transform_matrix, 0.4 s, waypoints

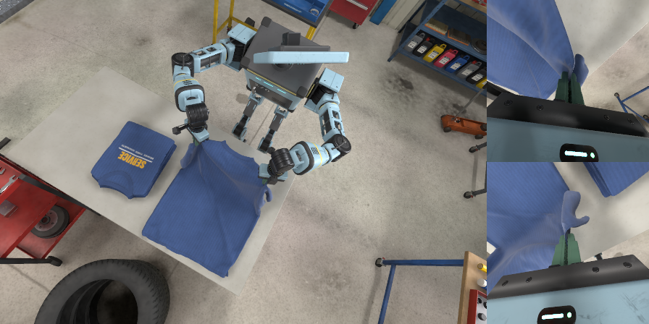R 606 -159 1058, 8 1 -100, -40 -92 -4, 3. L 613 195 1060, 9 -3 -100, -39 92 -6, 3. Base. Camera 1017 123 2043, -40 -5 -91, -46 88 15
right matrix: 0.915 -0.396 0.083 0.606 -0.398 -0.917 0.011 -0.159 0.072 -0.043 -0.997 1.058; gripper: 0.003
left matrix: -0.917 -0.388 0.093 0.613 -0.392 0.920 -0.027 0.195 -0.075 -0.062 -0.995 1.060; gripper: 0.003
base: 0.000 0.000 0.000

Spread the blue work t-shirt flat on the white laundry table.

right matrix: 0.991 -0.126 0.047 0.591 -0.126 -0.992 0.001 -0.156 0.047 -0.007 -0.999 1.047; gripper: 0.005
left matrix: -0.991 -0.122 0.057 0.598 -0.123 0.992 -0.014 0.194 -0.055 -0.020 -0.998 1.049; gripper: 0.001
